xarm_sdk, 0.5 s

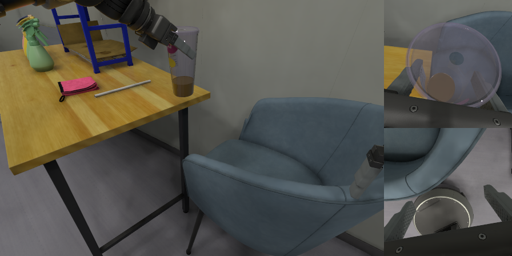R 361 -290 804, 8 -3 -100, -31 -95 0, 110. L 722 85 927, 48 -61 -63, -79 -61 0, 79. Head 5 34. Camera 139 8 1070, 83 7 -56, 9 -100 0
right.set_servo_cartesian([361.2, -290.4, 804.2, 180.0, -5.1, -18.0])
right.set_gripper_position(850)
left.set_servo_cartesian([722.2, 85.0, 926.8, 179.8, -51.0, -51.9])
left.set_gripper_position(607)
head.move(5.0, 34.1)

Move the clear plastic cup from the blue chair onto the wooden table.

right.set_servo_cartesian([361.1, -290.5, 804.2, 179.9, -5.1, -18.0])
left.set_servo_cartesian([773.5, 201.2, 920.5, 180.0, -51.0, -43.9])
left.set_gripper_position(548)
